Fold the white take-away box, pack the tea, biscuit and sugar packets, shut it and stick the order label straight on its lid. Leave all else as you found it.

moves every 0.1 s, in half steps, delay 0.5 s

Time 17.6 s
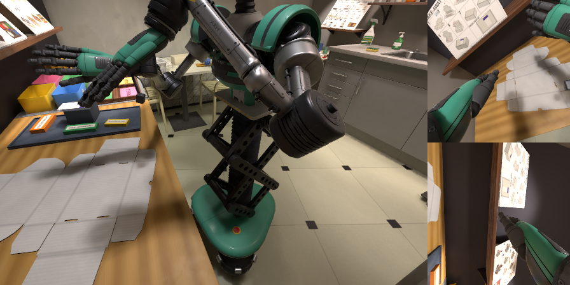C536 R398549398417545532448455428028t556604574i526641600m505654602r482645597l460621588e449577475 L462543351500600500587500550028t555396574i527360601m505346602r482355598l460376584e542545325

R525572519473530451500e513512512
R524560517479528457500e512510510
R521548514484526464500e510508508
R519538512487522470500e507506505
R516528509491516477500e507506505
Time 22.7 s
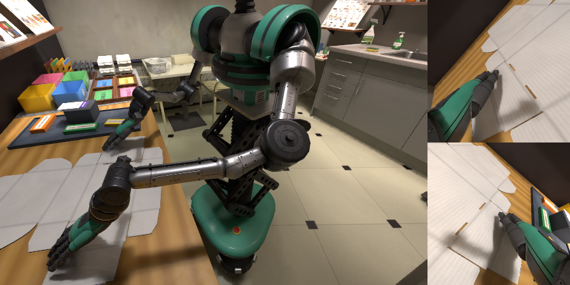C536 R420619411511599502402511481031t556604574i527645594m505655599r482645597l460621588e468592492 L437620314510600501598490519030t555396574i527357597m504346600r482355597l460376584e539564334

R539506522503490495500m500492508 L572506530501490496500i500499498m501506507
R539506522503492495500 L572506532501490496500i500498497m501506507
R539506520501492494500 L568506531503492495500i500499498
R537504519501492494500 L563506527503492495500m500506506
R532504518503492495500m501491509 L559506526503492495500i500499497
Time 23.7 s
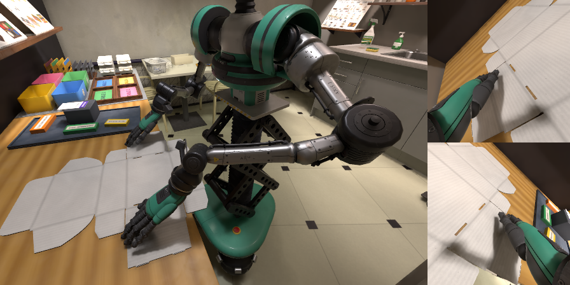C536 R439619421510599503407510465030t556604574i527643597m504654601r482645597l460621587e476592509 L472620329509600503593491535029t555396574i526358599m505347602r482355597l460376584e574552330

R498480498m502493508 L502478502i500499497
R491456498503498495500m502493508 L497456503502502498500i499500501
R477450497501488496500 L491458516501516506500i499502504m500502502
R459460500502478498500m499505495 L491478533499530513500i500501502m500496496
R441478502502464500500m499506494 L493504553498544521500m500495495
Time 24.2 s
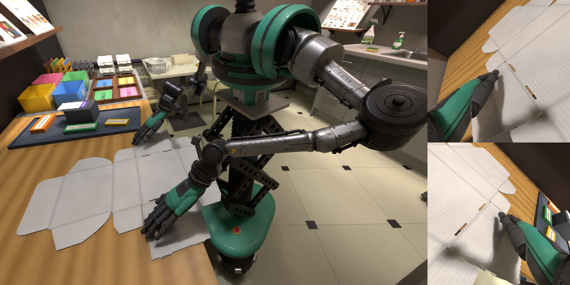C536 R444619424509600504409509460029t556604574i527643597m504653602r482645597l460621587e478591513 L482621334509600504592490539030t555396574i527357597m504346601r482355597l460376584e581544329

R429490505500452500500m499505494 L491522565498552527500
R422496506498444500500m500503496 L492530569498556531500m500498498r500500501
R418500507498444502500 L494530567498558531500m500498497
R426502506498450502500 L496526558497550525500
R440502505498458502500 L494522548498540521500
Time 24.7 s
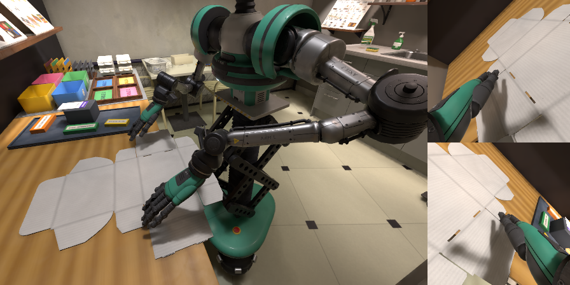C536 R439610424510599506412512453026t556604574i527643597m505647609r482645597l460621587e473590511 L481614337505600503596494529028t555396574i527357598m504350606r482355597l460376584e582538329

R448502505498464502500 L495520542500536518500m500499498
R452502506498468500500 L496518538499530516500
R458502505498470500500 L494516532499524515500m500499498
R462502504498472502500 L494516530501522512500e483514497
R462502504500474502500 L493516526498520511500
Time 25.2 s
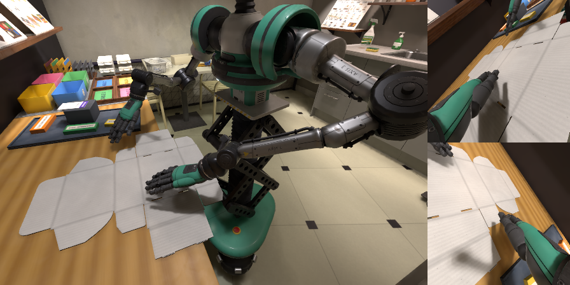C536 R420609425505599510443512419029t556604574i527643597m505653602r482645597l460621587e461582516 L478620354481598503596519481029t555396574i527357597m504347603r482355598l460376584e583539329

R456502503500470500500 L493518532498518511500
R440502505500458500500 L488530541500516508500
R436502505498454502500 L484532542
R458502505498470502500 L489520527500504502500
R486500501 Lm500497497
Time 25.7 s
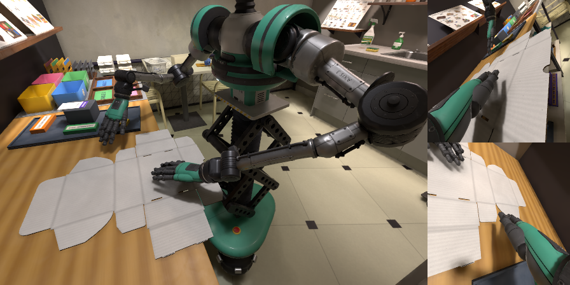C536 R408609426500599511469510405029t556604574i527643597m505653602r482645597l460621587e454578515 L477624363469595509585532458028t555396574i527357597m504349606r482355598l460376584e580542329

R500498500500498500500 Lm500498497
Lm501498497
Lm501498497
Lm501497496
hold
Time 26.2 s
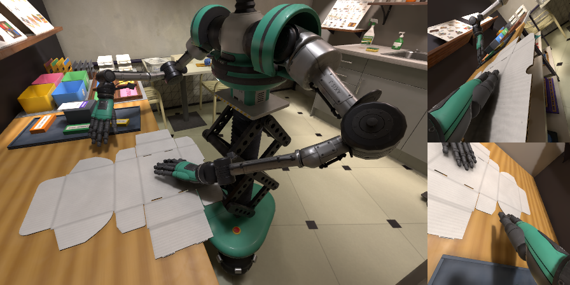C536 R394610428496599510501510401029t556604574i527643597m505653602r482645597l460621587e447573509 L473630372465593513578537449029t555396574i527357597m504349605r482355598l460376584e577552331

L500500500m501497495e505508505
Lm501497495e513518514
Lm500497495e518526519
Lm500497496e521528522
Lm500498497e522532528
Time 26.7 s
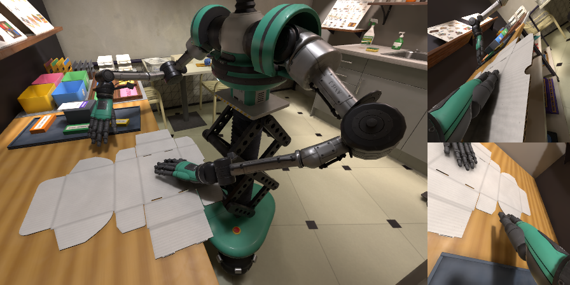C536 R394610428496599510502510401029t556604574i527643597m505653602r482645597l460621587e446573509 L474630372465593513578537448029t555396574i527357597m504348604r482355598l460376584e577552331

Lm499500500e524536534
Le523542540
Lm500499498e522546546
Lm500498497e522548555
L502502500e520552563
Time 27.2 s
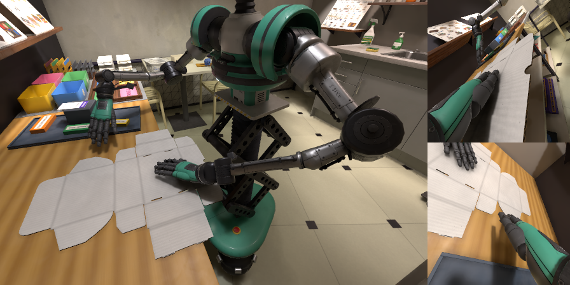C536 R394610428496599510502510401029t556604574i527643597m505653602r482645597l460621587e446573509 L473630373465593513577537448029t555396574i527357597m505347603r482355598l460376584e581557335

L502502500m500498496e515554568
L502502500m500498496e509538551
Lm501498496e503516522
Lm501498495
hold
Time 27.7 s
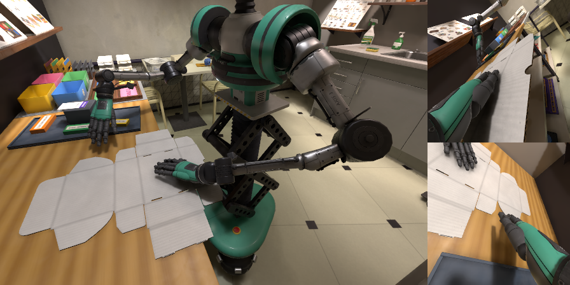C536 R394610428496599510502510401029t556604574i527643597m505653602r482645597l460621587e446573509 L473630373464593513577537448029t555396574i527357597m504348605r482355598l460376584e587568346

Lm500499497
R500500500 L500500498m500500501
R500506498500498500500 L500510490498502502500
R499512494498494502500 L499520484497504505500
R498514490498492502500 L496522482493504514500t501500500i499501502
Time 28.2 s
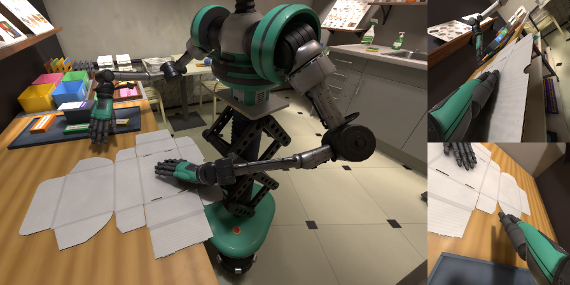C536 R394610428496599510502510401029t556604574i527643597m505653602r482645597l460621587e446573509 L474631372464593513577537448030t555396574i527356597m504346602r482355598l460376584e589576356

R498514490498494502500 L493524485489502523500t501501502m499502502
R498514490498494502500 L492522490485500528500t500501503m499502503
R498514492497494503500 L490520490484500530500i498505505m499503504r500500499
R498514490497492503500 L487518488482500530500m499504505
R497516486497492503500 L487518488483498528500t502503504i499505506r501501500
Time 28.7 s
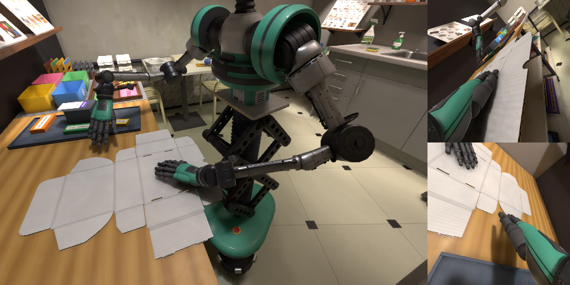C536 R394611427495599510503510401029t556604574i527643597m505653602r482645597l460621587e446573509 L473632371463592513576538447031t556395573i528355594m505345600r482355598l460376584e588577356

R501520465488486502500 L492516490487498517500i500504505
R502522444480480504500 Lt502503505m500505505r500499500
R506524433477478505500 Lt502504505i499506507r500499499
R508524431476480503500 Li500507508r500501502
R514526434477484497500 Lt503504505m500505506
